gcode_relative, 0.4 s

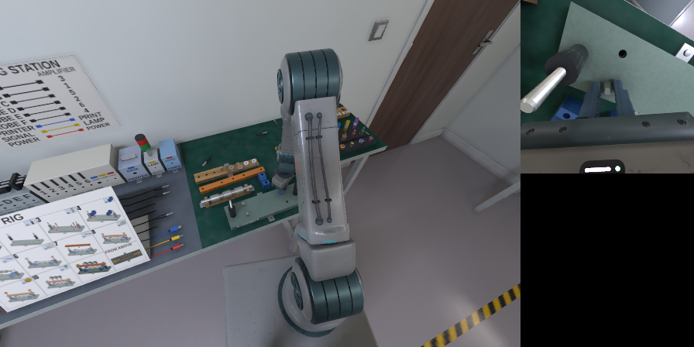R 467 -27 41, 0 0 -100, -68 73 0, 19. Base. Head -9 52. Camera -2 139 770, 61 -9 -78, -15 -99 0

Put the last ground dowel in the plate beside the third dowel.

G91 G1 X0.0 Y0.0 Z8.9 A0.0 B0.0 C0.0 S23.8
